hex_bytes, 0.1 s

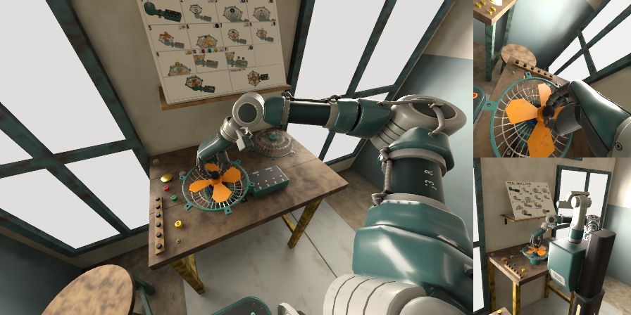R -74 356 336, 1 100 0, -100 1 -4, 20, tips 14 28 124, 24 63 126, 7 64 125, -10 40 61, -21 39 55. Base. Head -21 43. Camera 498, -1 66 75, 100 2 0

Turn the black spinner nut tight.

7FA7FC7FE8097FAA03F2B8008008008008008008008008008018007F27FA8007EB800800800800800
